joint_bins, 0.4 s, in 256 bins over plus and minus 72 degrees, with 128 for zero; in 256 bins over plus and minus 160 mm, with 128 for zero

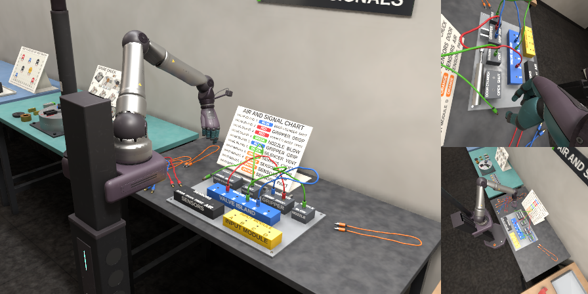R joints -45 48 -48 94 17 63 117, 518 43 1011, 17 21 -96, -50 -83 -27, 13, tips 15 27 124, 15 67 125, 7 44 73, -10 40 66, -22 39 60. Torso joints 782. Base. Camera -748 -1126 1726, 69 61 -40, 67 -74 2

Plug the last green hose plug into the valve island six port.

136 153 135 103 134 152 147 36 128 128 128 128 128 128 128 128 128 128 128 128 128 128 128 128 128 128 128
